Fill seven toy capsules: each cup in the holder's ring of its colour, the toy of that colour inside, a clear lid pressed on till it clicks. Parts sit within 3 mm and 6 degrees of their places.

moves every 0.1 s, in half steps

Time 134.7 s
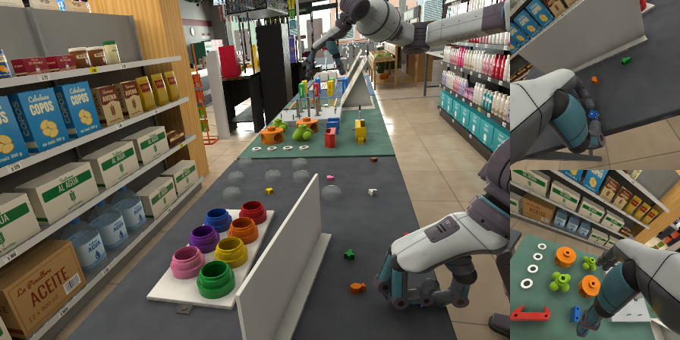C521 R568534590500600500420500560119t521486652i530630654m506630655e680517638 L552603349501600500599499489012t524466633i526421635m508446593e673591382

Li500505501
L500502500t500497500i500504501
Lt500500499i500501500
L500498500t500498498i500502498m500500498
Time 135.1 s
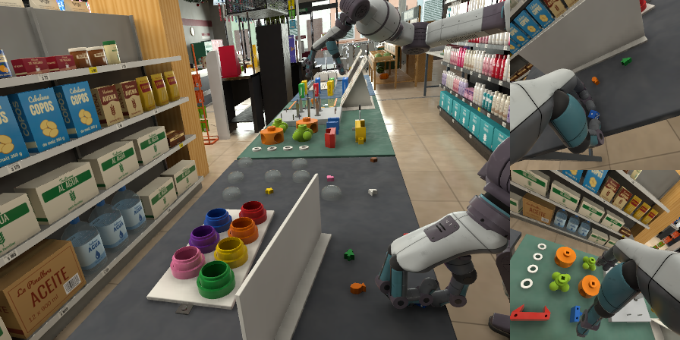C521 R568534590500600500420500560119t521486652i530630654m506630655e680517638 L552603349500600500599500489008t524464634i526424636m508446593e673591382

L500488500t501496497i501504497m500501496
L498466501
L498446501t501495499i501505498m500500496
L494422506m500500496
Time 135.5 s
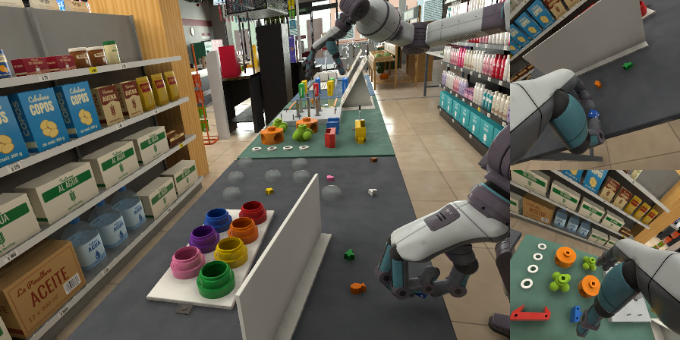C521 R568534590500600500420500560119t521486652i530630654m506630655e680517638 L552598349501600500599499489007t525463632i527425635m508447589e672590380

L489404509t500497500i501504499m500500496
L478392517i500503499m500500496e452464472
L468394528t499498499m500500496e441462474
L453400539t500498499m500499498e433458476
